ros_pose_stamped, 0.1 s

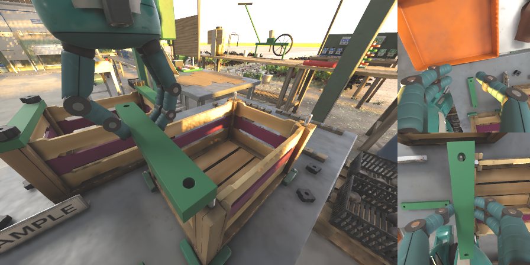R 334 -119 209, -1 0 -100, -14 -99 0, 26, tips 0 -21 144, 12 22 146, -12 22 146. L 299 329 252, 0 0 -100, 93 -36 0, 39, tips 0 29 145, 12 -27 146, -12 -28 147. Base. Head -46 34. Camera 169 -63 300, 58 -59 -56, -72 -70 0
right_pose: {position: {x: 0.3341, y: -0.1194, z: 0.2090}, orientation: {x: 0.998, y: -0.068, z: -0.005, w: 0.002}}
right_gripper: {position: 0.0255}
right_thumb: {thumb_x: 0.0000, thumb_y: -0.0209, thumb_z: 0.1442}
right_index: {index_x: 0.0115, index_y: 0.0218, index_z: 0.1459}
right_middle: {middle_x: -0.0115, middle_y: 0.0217, middle_z: 0.1457}
left_pose: {position: {x: 0.2988, y: 0.3290, z: 0.2520}, orientation: {x: 0.826, y: 0.564, z: 0.002, w: 0.001}}
left_gripper: {position: 0.0394}
left_thumb: {thumb_x: 0.0000, thumb_y: 0.0290, thumb_z: 0.1451}
left_index: {index_x: 0.0115, index_y: -0.0275, index_z: 0.1462}
left_middle: {middle_x: -0.0115, middle_y: -0.0276, middle_z: 0.1468}
base: {forward: 0.0000, left: 0.0000, turn_left: 0.000}
head: {pan: -0.801, tilt: 0.597}

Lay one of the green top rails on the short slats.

right_pose: {position: {x: 0.3274, y: -0.1385, z: 0.2050}, orientation: {x: 0.998, y: -0.063, z: -0.008, w: 0.005}}
right_gripper: {position: 0.0109}
right_thumb: {thumb_x: 0.0000, thumb_y: 0.0079, thumb_z: 0.1300}
right_index: {index_x: 0.0115, index_y: -0.0021, index_z: 0.1369}
right_middle: {middle_x: -0.0115, middle_y: -0.0021, middle_z: 0.1366}
left_pose: {position: {x: 0.2986, y: 0.3290, z: 0.2520}, orientation: {x: 0.826, y: 0.564, z: 0.002, w: 0.001}}
left_gripper: {position: 0.0396}
left_thumb: {thumb_x: 0.0000, thumb_y: 0.0291, thumb_z: 0.1451}
left_index: {index_x: 0.0115, index_y: -0.0276, index_z: 0.1462}
left_middle: {middle_x: -0.0115, middle_y: -0.0277, middle_z: 0.1467}
base: {forward: -0.0001, left: -0.0001, turn_left: 0.000}
head: {pan: -0.799, tilt: 0.598}
